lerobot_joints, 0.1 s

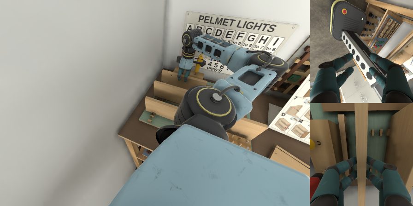R joints 98 121 -98 93 -94 89 59, 210 -651 119, 0 0 -100, -6 100 0, 10, tips 19 -13 129, 19 14 131, -19 13 130, -19 -13 130. L joints 90 129 -129 131 -74 80 -79, 115 301 40, -28 -65 -71, 39 -75 53, 37, tips 19 27 131, 19 -26 131, -19 -27 131, -19 26 131. Torso joints 682. Base. Head -62 50. Camera 86 -70 577, 30 -57 -77, -88 -47 0
{"right_j1.pos": 98.0, "right_j2.pos": 121.3, "right_j3.pos": -98.4, "right_j4.pos": 93.4, "right_j5.pos": -94.3, "right_j6.pos": 88.7, "right_j7.pos": 58.8, "right_grip.pos": 9, "right_thumb_x.pos": 18.6, "right_thumb_y.pos": -12.7, "right_thumb_z.pos": 129.3, "right_index_x.pos": 18.6, "right_index_y.pos": 13.6, "right_index_z.pos": 130.5, "right_middle_x.pos": -18.6, "right_middle_y.pos": 13.5, "right_middle_z.pos": 130.5, "right_ring_x.pos": -18.6, "right_ring_y.pos": -13.0, "right_ring_z.pos": 130.1, "left_j1.pos": 90.2, "left_j2.pos": 128.8, "left_j3.pos": -129.1, "left_j4.pos": 131.0, "left_j5.pos": -73.8, "left_j6.pos": 79.5, "left_j7.pos": -78.8, "left_grip.pos": 33, "left_thumb_x.pos": 18.7, "left_thumb_y.pos": 26.7, "left_thumb_z.pos": 131.4, "left_index_x.pos": 18.6, "left_index_y.pos": -26.2, "left_index_z.pos": 130.8, "left_middle_x.pos": -18.6, "left_middle_y.pos": -26.6, "left_middle_z.pos": 131.0, "left_ring_x.pos": -18.6, "left_ring_y.pos": 26.4, "left_ring_z.pos": 131.0, "t1.pos": 681.6, "forward.pos": 0.0, "left.pos": 0.0, "turn_left.pos": 0.0, "pan.pos": -62.1, "tilt.pos": 50.0}

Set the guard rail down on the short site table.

{"right_j1.pos": 97.9, "right_j2.pos": 121.4, "right_j3.pos": -97.5, "right_j4.pos": 93.7, "right_j5.pos": -94.3, "right_j6.pos": 89.5, "right_j7.pos": 58.8, "right_grip.pos": 0, "right_thumb_x.pos": 18.6, "right_thumb_y.pos": 22.1, "right_thumb_z.pos": 103.5, "right_index_x.pos": 18.6, "right_index_y.pos": -34.7, "right_index_z.pos": 81.0, "right_middle_x.pos": -18.6, "right_middle_y.pos": -34.8, "right_middle_z.pos": 81.0, "right_ring_x.pos": -18.6, "right_ring_y.pos": 34.6, "right_ring_z.pos": 82.4, "left_j1.pos": 90.2, "left_j2.pos": 128.8, "left_j3.pos": -129.2, "left_j4.pos": 131.0, "left_j5.pos": -73.8, "left_j6.pos": 79.5, "left_j7.pos": -78.9, "left_grip.pos": 33, "left_thumb_x.pos": 18.7, "left_thumb_y.pos": 26.3, "left_thumb_z.pos": 130.6, "left_index_x.pos": 18.6, "left_index_y.pos": -26.2, "left_index_z.pos": 130.7, "left_middle_x.pos": -18.6, "left_middle_y.pos": -26.1, "left_middle_z.pos": 130.7, "left_ring_x.pos": -18.6, "left_ring_y.pos": 25.6, "left_ring_z.pos": 131.1, "t1.pos": 681.7, "forward.pos": -0.1, "left.pos": 0.0, "turn_left.pos": 0.0, "pan.pos": -62.0, "tilt.pos": 50.0}
